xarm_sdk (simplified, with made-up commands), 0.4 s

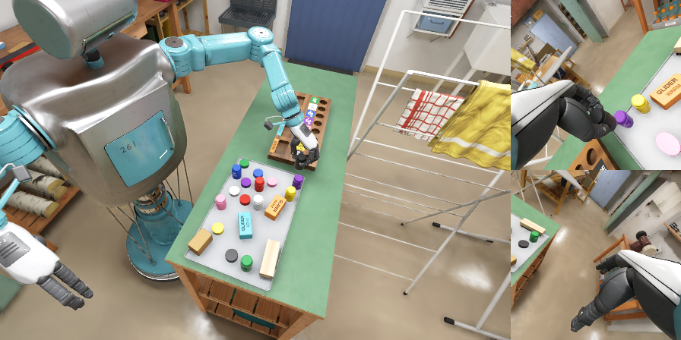R 369 -330 308, 0 0 -100, 100 0 0, 96, tips 15 -12 123, 21 106 124, 4 106 125. L 519 331 134, 1 -1 -100, -100 -3 -1, 27, tips 15 -25 124, 25 -67 125, 6 -68 125. Base. Camera 710 -257 797, -34 53 -78, 81 58 4
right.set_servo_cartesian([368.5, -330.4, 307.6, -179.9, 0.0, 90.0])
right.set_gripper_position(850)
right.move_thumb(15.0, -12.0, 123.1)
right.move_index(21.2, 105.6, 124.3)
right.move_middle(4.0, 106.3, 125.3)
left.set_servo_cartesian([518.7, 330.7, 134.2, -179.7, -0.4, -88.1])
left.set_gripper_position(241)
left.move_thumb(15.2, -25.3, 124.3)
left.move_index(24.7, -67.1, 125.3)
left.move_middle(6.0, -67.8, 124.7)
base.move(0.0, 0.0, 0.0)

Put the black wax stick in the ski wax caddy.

right.set_servo_cartesian([368.9, -330.4, 307.4, -180.0, 0.0, 90.0])
left.set_servo_cartesian([511.4, 426.4, 116.0, -179.6, -0.5, -85.4])
left.set_gripper_position(113)
left.move_thumb(18.3, -51.1, 116.2)
left.move_index(22.5, -53.2, 121.3)
left.move_middle(5.7, -57.1, 121.0)
base.move(-0.2, 0.0, 0.0)
